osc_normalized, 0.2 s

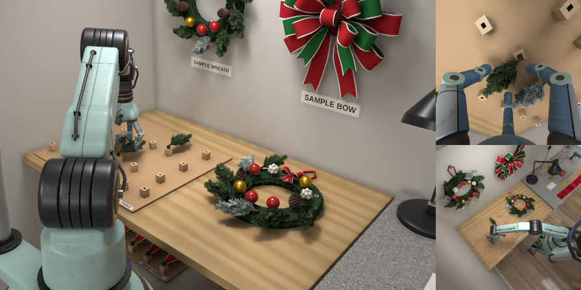R 493 437 67, 1 0 -100, -8 100 0, 67, tips 0 -41 146, 36 21 146, -36 20 147. Base. Camera -390 -549 690, 74 52 -43, 59 -81 3

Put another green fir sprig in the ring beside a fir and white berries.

[0.001, 0.001, -0.025, 0.000, 0.000, 0.000, 0.18, 0.000, 0.014, 0.000, -0.006, -0.003, 0.000, 0.012, -0.007, 0.000, 0.000, 0.000, 0.000]
